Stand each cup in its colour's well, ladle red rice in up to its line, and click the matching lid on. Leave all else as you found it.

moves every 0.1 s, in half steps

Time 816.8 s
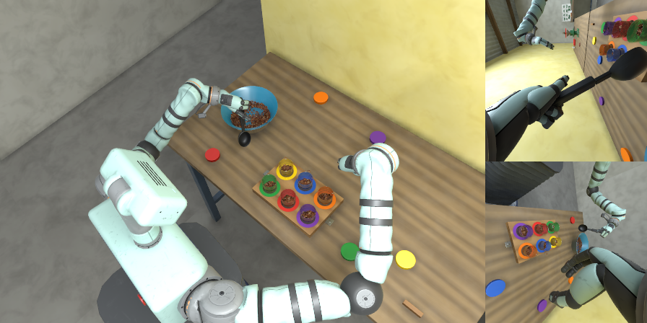C556 R542738394539587531416520551036t512515604i517564605m504564605e532726309 L471757474565566538429534562000t555419566i519466551m504465546e374777450

R381498490512490549500 L529494399456524505500e523494506
R380500488512490549500 L528494407453524510500e525488510
R380502488512490551500 L527496411453524513500e531488510
R378500490512490551500 L527496411453522513500e535492505
R380500491510488550500 L527496408452522514500e537498499
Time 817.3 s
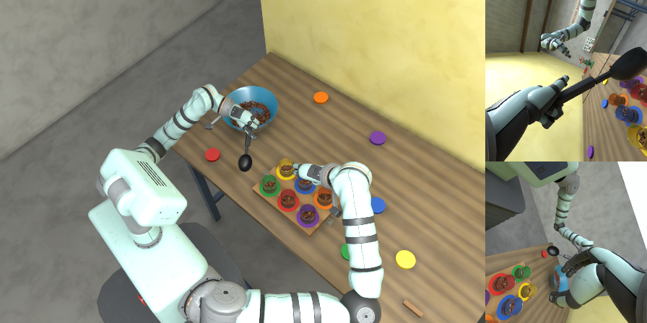C556 R508739392495591542413475543036t512515604i517564605m504564605e531736302 L479757448560580493436553556000t555419566i519466551m504465546e381775452

R385502495511490546500 L525496404452522514500e541504495
R394502503511492540500 L524498403453522513500
R411500517505494528500 L523496404456522513500
R426498529503496515500 L519496412459520512500
R438498537 L512496432470514508500
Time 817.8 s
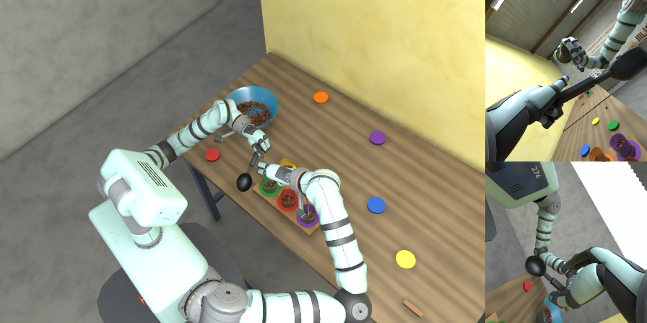C556 R483739397470584546420452536036t512515604i517564605m504564605e529748307 L484756422544575450439566544000t555419566i519466551m504465546e391778449

R448498537 L507496454481510505500
R461496528502500501500 L502496478490506502500
R476496516
R489498507
hold
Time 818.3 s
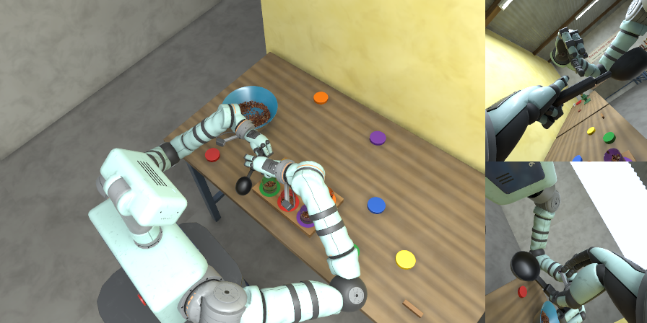C556 R475739403469583546421451536036t512515604i517564605m504564605e528749316 L485756418541572444439567542000t555419566i519466551m504465546e393779447

R498496499 L500498497
hold
hold
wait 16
R496502502t500504500i500496500m500496500
R495510506i500497500m500499500
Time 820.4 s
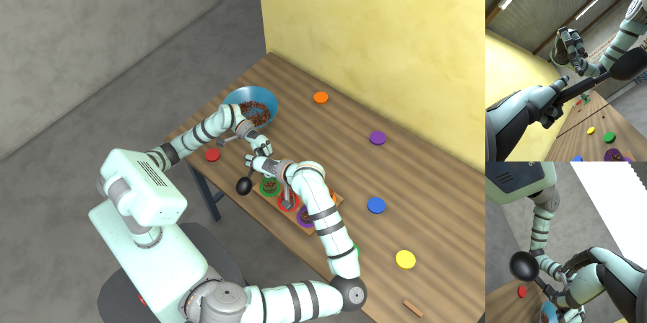C556 R475740403469583547421451536035t513516604i517563605m504563605e527749316 L485756418541572444439567542000t555419566i519466551m504465546e393779447

R493518512502498501500t500502500i500498500m500499500
R492524516t500501500i500499500
R492526519t500505500i500497500m500498500
R490526518502500501500t500499500i501500500m499500500
R491518514t500504500i500497500m500499500 L497496497
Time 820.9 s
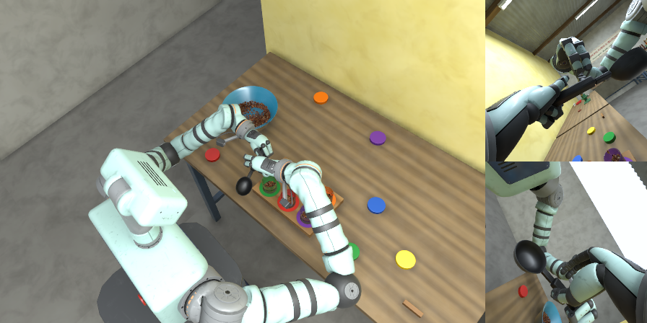C556 R473746408468582547421449535027t513520604i518559605m504561605e525754319 L485756418541572444439567542000t555419566i519466551m504465546e393779447

R495512506t500499500i501500500m500498500
R496504502t500499500i499500500
Ri500501500
hold
Rt500502500i500497500m500498500
Rt500505500i500495500m500496500
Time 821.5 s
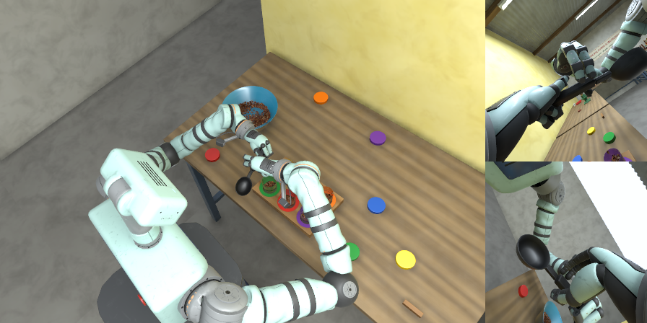C556 R473748409468582547421449534027t512519604i518559605m504559605e524755320 L485756418541572444439567542000t555419566i519466551m504465546e393779447

Ri500495500m500496500
Rt500504500i500495500m500496500
Rt500504500i500495500m500496500
Ri500495500m500496500
Rt500504500i500494500m500496500
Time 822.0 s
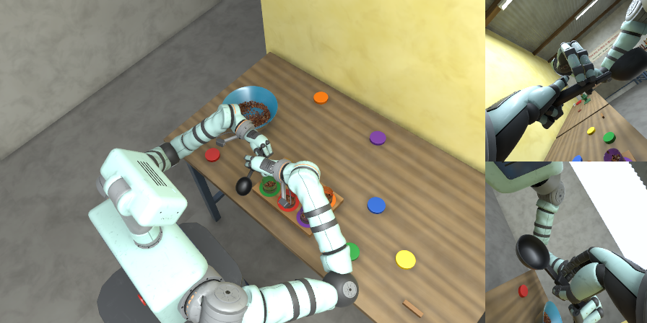C556 R473748409468582547421449534014t513525604i518552606m504553605e524755320 L485756418541572444439567542000t555419566i519466551m504465546e393779447

Rt500499500i500500499m500496500
Rt500502499i500497499m499500500
Rt501507498i500495498m500500499
Rt501508498i500494499m500499499
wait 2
Ri499494498
L498498499499500502500
hold
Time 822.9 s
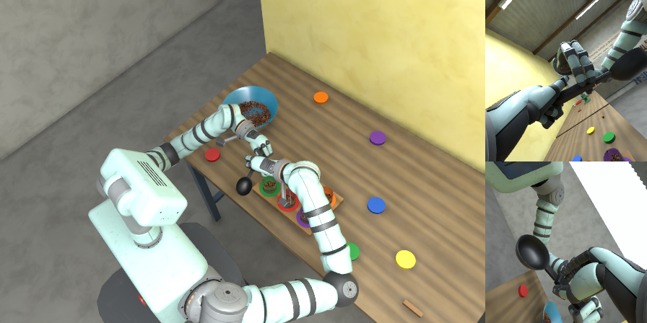C556 R473748409468582547421449534012t513526604i517551606m503552605e524755320 L485756418541572444439567541000t555419566i519466551m504465546e393779447

L498496499
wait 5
Lt500501501i500499498m500498498
Li500497510m500498513
Li500486525m500488532
Lt499500500i500481525m500482535
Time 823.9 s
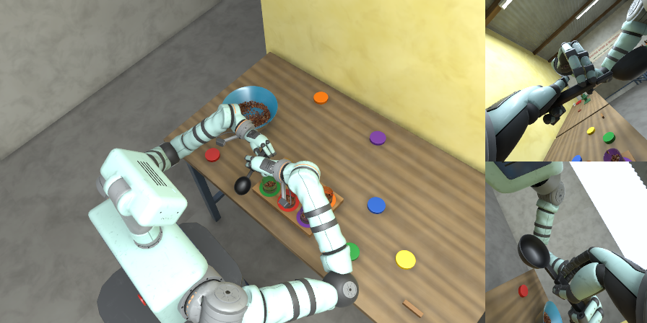C556 R473748409468582547421449535012t513526604i517551606m503551605e524755320 L485756418541572444439567541000t555420567i518461568m504462567e393779447

R498498499 Li500481519m500479526
Li500487510m500487511
Li500494504m500493504
Li500498501
L500494497i501491505m500488507
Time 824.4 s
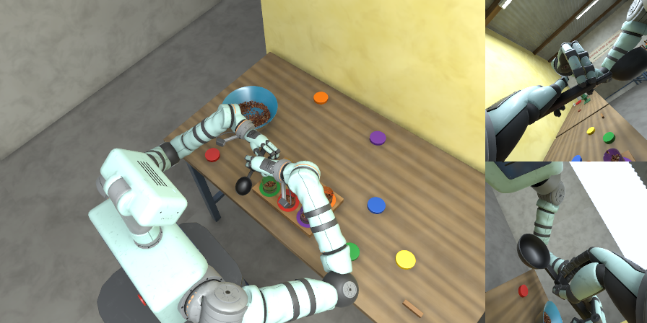C556 R473748409468582547421449535012t513526604i517551606m503551605e524756320 L485756418541572444439567541000t554420567i519444582m504443586e393779447

Rt499506498 L504488495i501489506m500487506
L509480495i501490505m500488506
L514470493
L516464493
L519462493
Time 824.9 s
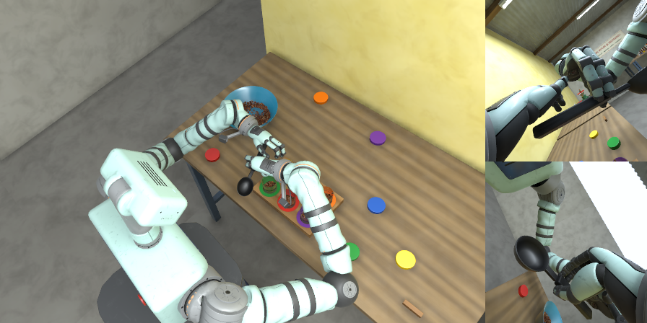C556 R473748409468582547421449534012t512526604i517550606m503552605e524756320 L489750416541572444438567541000t554420567i520433588m504430593e397775449

L518466494e530484502
L512474495
L507482495
hold
Rt502507499i500495499
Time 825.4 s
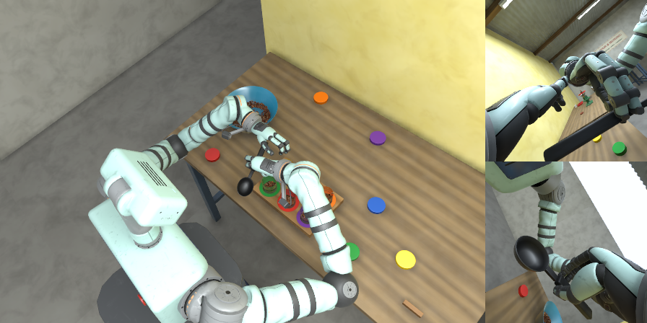C556 R473748409468582547421449534012t512526604i517550606m503552605e524755320 L492745416541572444438567541000t554420567i520433588m504430593e402772450

hold
hold
hold
hold
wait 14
R506502492498504499500 L484504510
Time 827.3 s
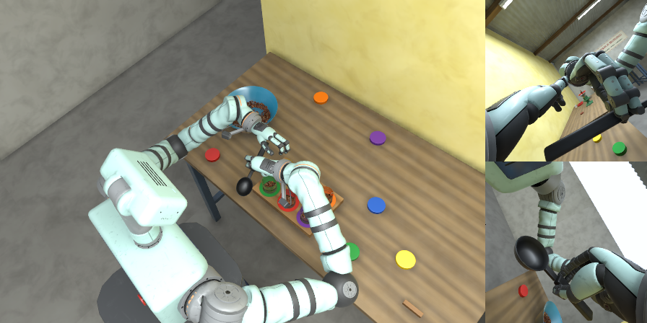C556 R473748409468582547421449534012t512526605i518550606m503552605e524755320 L492745416541572444439567541000t554420567i520433588m504430593e402772450

R517508486494510498500 L465514526
R530514476487516497500 L444526542503496503500
R542520468481522497500 L428534555509494508500
R551524464480528496500 L426540558516488516500
R555526462480528496500 L430542553522484526500
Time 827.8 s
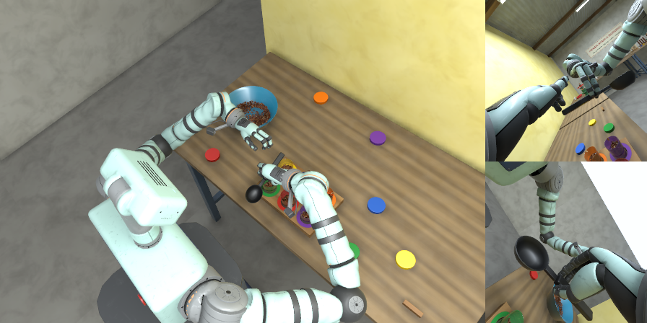C556 R483754403478588541428457554012t512526605i518550606m503552605e527752309 L477754428540578451432561541000t554420567i520433588m504430593e384773453

R556528461480528496500 L435542550527480533500e426464527
R556528461477530496500 L439542545530478536500
R556528461477530496500 L442544545532476537500
R555528462478528495500 L442544545533476535500
R555528462478528495500 L443542544530478533500
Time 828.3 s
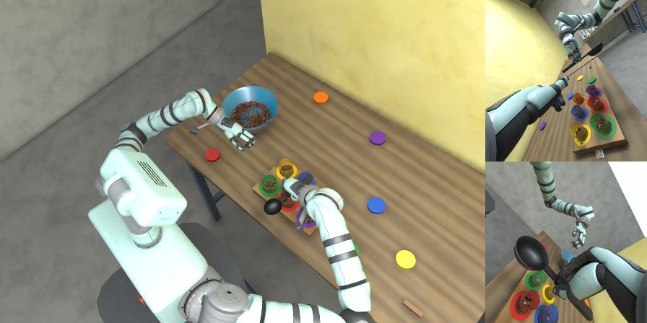C556 R499763392490596527445473579012t512526605i518550606m503552605e529745294 L459767443518597482410524536000t554420567i520433588m504430593e365761459

R555528462480530496500 L448536540527478530500e464460509
R556528464480530496500 L460526529521484525500e476472506
R556528464477528496500 L475518518514490517500
R554526464477528496500 L488508508
R549524466480526496500
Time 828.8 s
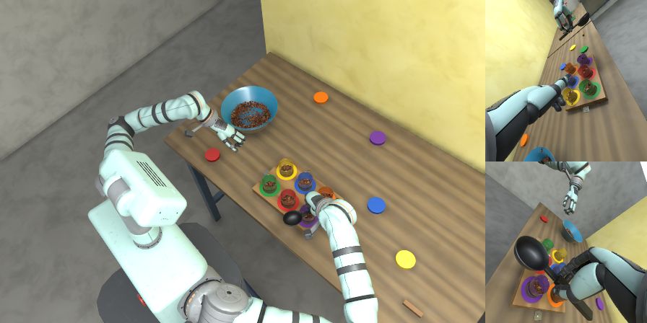C556 R515771381498600508469492595012t512526605i518550606m503552605e529739284 L450775451501600500403501526000t554420567i520433588m504430593e358754461

R537516474485520496500
R524510484491512498500 L498496499
R509504492496506499500
hold
R498496499
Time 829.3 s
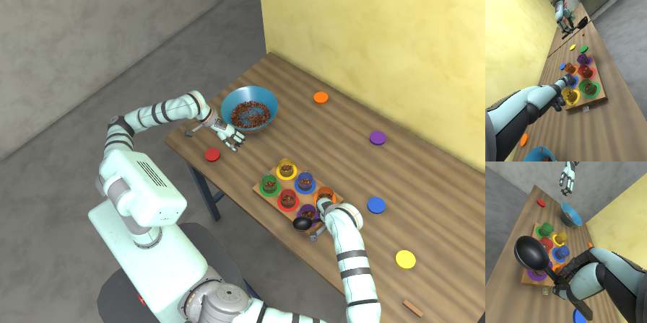C556 R521774377500600500479500598012t512526605i518550606m503552605e529737282 L450774451501600500403501526000t554420567i520433588m504430593e358754461

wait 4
Lt501501501i500499502
Lt509516511i499496509m500498502
Lt506542527i499488515m500495505
Lt485566535i498482513m499486510
Lt456574526i499485507m499485509
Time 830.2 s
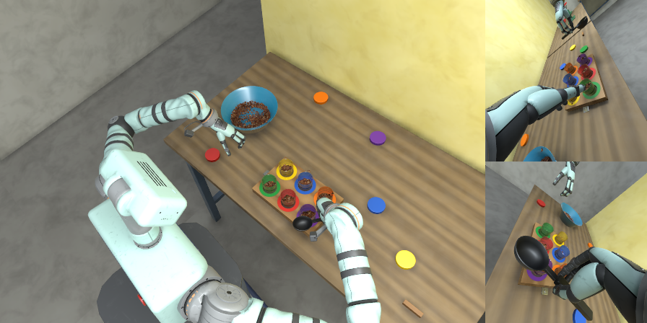C556 R521774377500600500479500598012t512526605i518550606m503552605e529737282 L450774451501600500403501526022t561456592i519419603m504423599e358754461

Lm499490505
Lt468529500i500498500m500494502
Lt486513497
Lt493506498
hold
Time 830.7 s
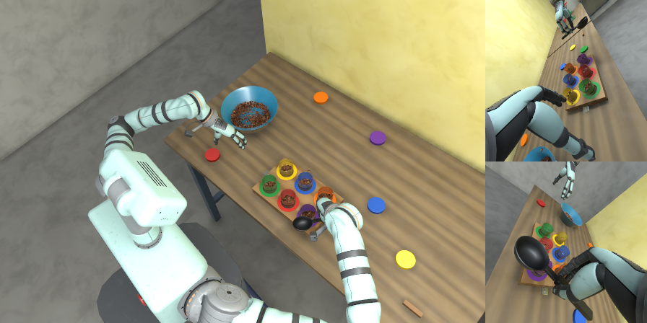C556 R521774377500600500479500598012t512526605i518550606m503552605e529737282 L450774451501600500403501526081t514510603i518411604m504410605e358754461

hold
hold
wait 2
B502501501
B510506503
B521514505
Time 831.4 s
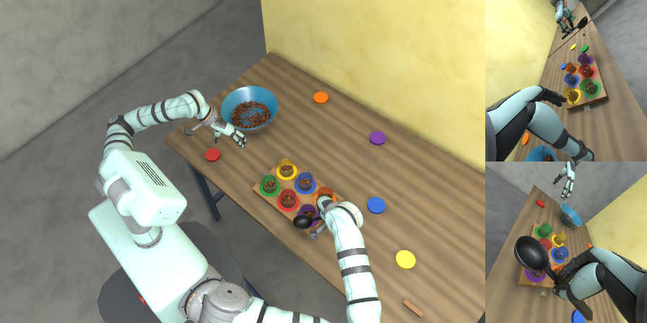C556 R522774380500600501479499598012t512526605i518550606m503552605e530737285 L450774453501600500403501525081t513511603i518412604m504410605e359754462

B531521508
B540527511
B547531513
B550533514
B550533514
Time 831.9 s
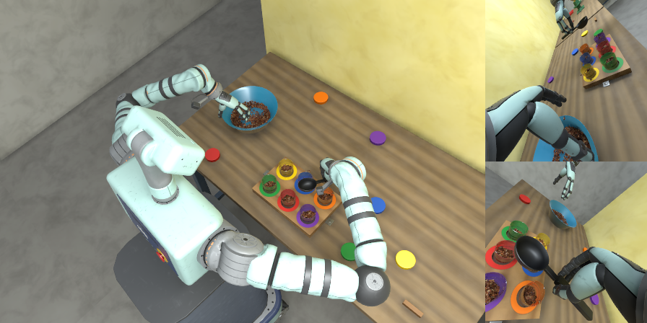C556 R528775415500600500474500597012t512526605i518550606m503552605e539737316 L453775484501600499402501521081t513511603i518412604m504410605e361754486

B547532513
B542528511
B534522509
B525516507
B513509504
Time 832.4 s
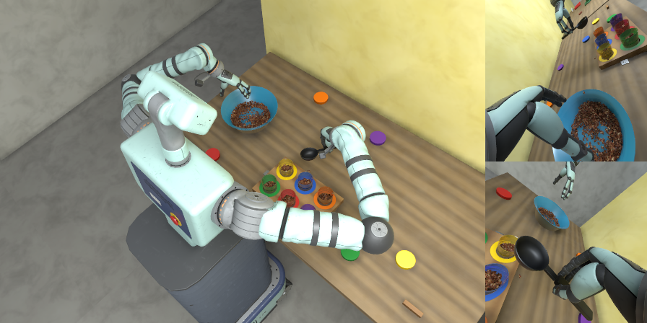C556 R531775441500600500471500596012t512526605i518550606m503552605e547736344 L454775508501600499402501518081t513511603i518412604m504410605e361754508

hold
hold
hold
hold
hold
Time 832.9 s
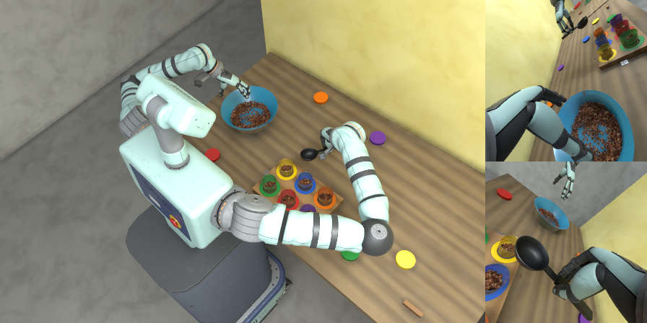C556 R531774440500600500471500596012t512526605i518550606m503552605e547737346 L453774507501600500402501517081t513511603i518412604m504410605e362754509

hold
hold
hold
hold
hold
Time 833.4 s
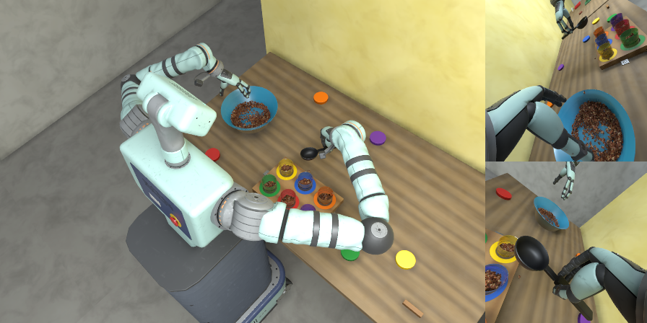C556 R531774440500600500471500596012t512526605i518550606m503552605e547737346 L453774507501600500402501517081t513511603i518412604m504410605e362754509

hold
hold
R499500499 L499500499e496488504
R499512499e503508503 L499512499e486458514
R499528499e507518504 L500528497e483444520
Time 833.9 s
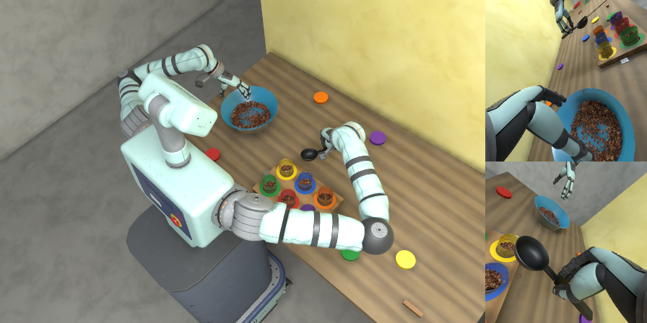C556 R531777440500600500471500596012t512526605i518550606m503552605e547737346 L453777507501600500402501517081t513511603i518412604m504410605e360750510

R499532499e508526503 L499532499e487454518
R501522499e507520501 L500522500e493464513
R499504499e504506501 L499504499e497468506
Re501496501 Le499480501
hold
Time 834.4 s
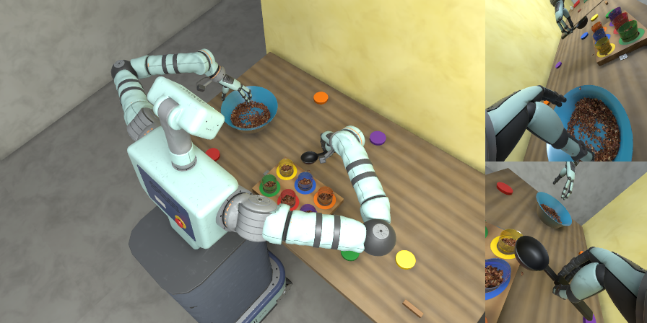C556 R531781440500600500471500596012t512526605i518550606m503552605e549740346 L454781507501600500402501517081t513511603i518412605m504410605e357740513

hold
hold
Rt502506498i500494497
hold
hold
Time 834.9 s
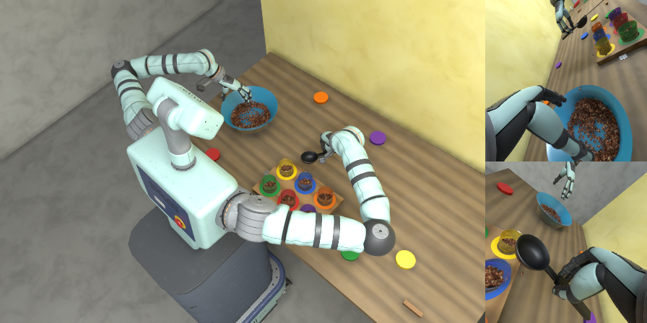C556 R531781440500600500471500596012t513526604i518550605m503552605e549740346 L454781507501600500402501517081t513511603i518412605m504410605e358740513

hold
hold
hold
E496500
E477500
E451500
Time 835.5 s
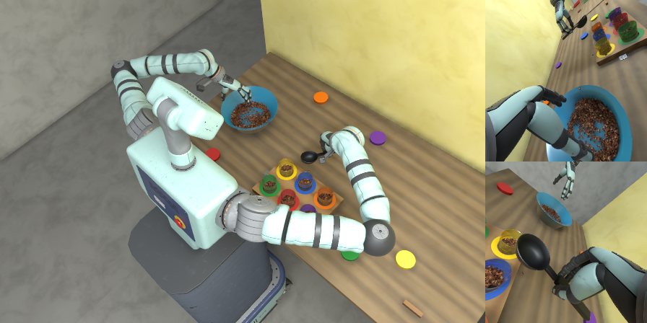C556 R531781440500600500471500596012t513526604i518550605m503552605e549740346 L454781507501600500402501517081t513511603i518412605m504410605e357740513

E430500
Ri499495499 E429501
E449501
hold
hold
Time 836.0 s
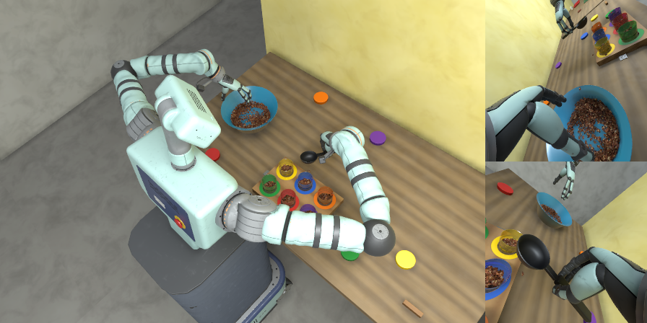C556 R531781440500600500471500596013t513526604i517550606m503552605e549740346 L453781507501600500402501517081t513511603i518412605m504410605e357740513

hold
hold
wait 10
Rt500506498
hold
hold
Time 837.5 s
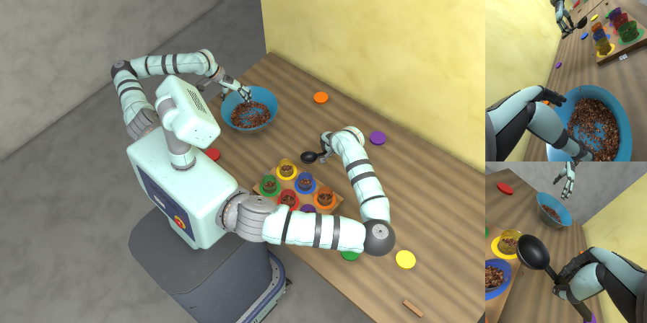C556 R531781440500600500471500596012t513526604i517550606m503552605e549740346 L453781507501600500402501517081t513511603i518412605m504410605e357740513

hold
hold
hold
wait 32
R500500513500494500500
R504504533502488501500
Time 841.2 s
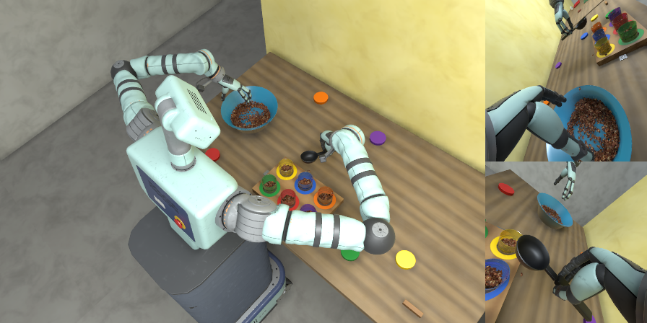C556 R531782443500600500468500595013t513526604i517550606m503552605e549741348 L453781507501600500402501517081t513511603i518412605m504410605e357740513

R508510559504482500500
R511514580504474500500
R512516592506470501500
R511516598506468501500
R512516601507466499500
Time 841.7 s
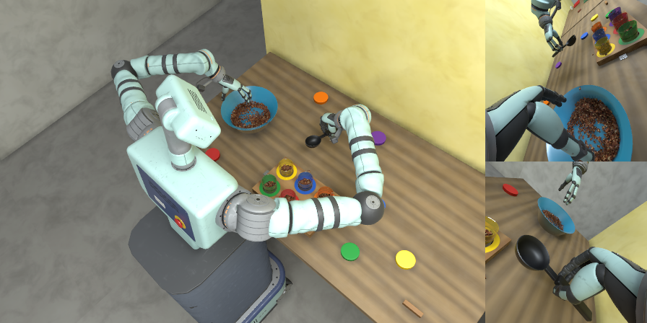C556 R535786467497600504444495583012t512526604i517550606m503552605e548750371 L454781507501600500402501517081t513511603i518412605m504410605e358740513

R511518598507468499500
R511528585507474499500t501506499i500495498m500498499
R509540570507480499500
R505556551504488500500
R504570533
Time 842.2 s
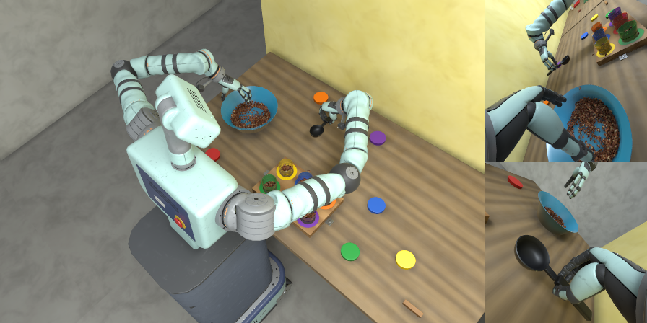C556 R537799487495600507429491570012t512525604i517550605m503551604e537755398 L453781507501600500402501517081t513511603i518412605m504410605e357740513

R503572521
R503568517
R502552510
R501534503
R500518500501500498500
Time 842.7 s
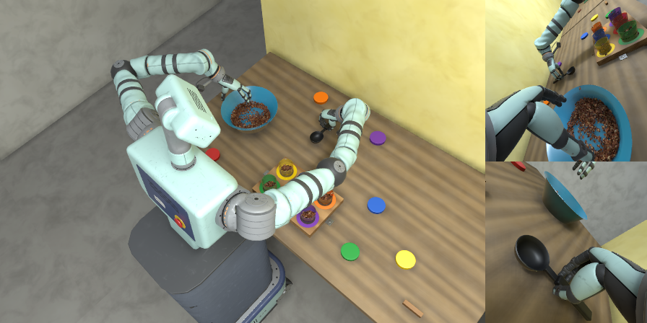C556 R538814491496600507429492570012t512525604i517550605m503551604e529760407 L453781507501600500402501517081t513511603i518412605m504410605e357740513

R499508497t501505499i500497499
Rt500502500i500499500m500499500
Rt500499500i500501500m500501500
Rt500499500i500501500m500502500
Rt500498500i500502500m500502500
Rt500497500i500502500m500503500
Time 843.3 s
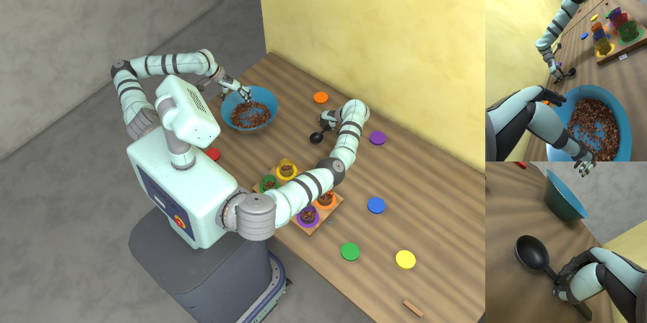C556 R538814491496600508429492570016t512524605i518552605m503553605e528761408 L453781507501600500402501517081t513511603i518412605m504410605e357740513

Ri500502500
Rt500499500i500503500
Ri500503500m500502500
hold
hold
